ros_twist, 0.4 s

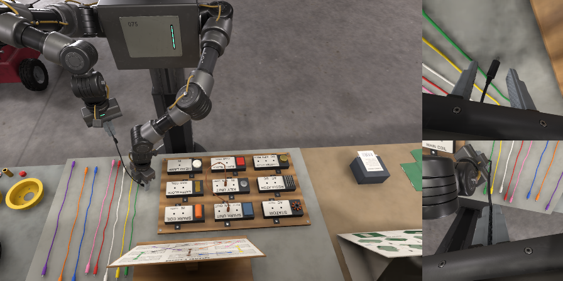R 469 -144 348, 0 0 -100, 43 -90 0, 3. L 509 -95 30, 17 -16 -97, 70 71 0, 44. Base. Camera 1060 174 1032, -61 3 -79, 5 100 0

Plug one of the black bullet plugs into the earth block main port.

right_twist: {linear: {x: 0.000, y: 0.000, z: 0.000}, angular: {x: 0.00, y: 0.00, z: 0.00}}
right_gripper: {position: 0.000}
left_twist: {linear: {x: 0.001, y: -0.001, z: -0.003}, angular: {x: 0.00, y: 0.00, z: 0.02}}
left_gripper: {position: 0.004}
cmd_vel: {linear: {x: 0.000, y: 0.000}, angular: {z: 0.000}}
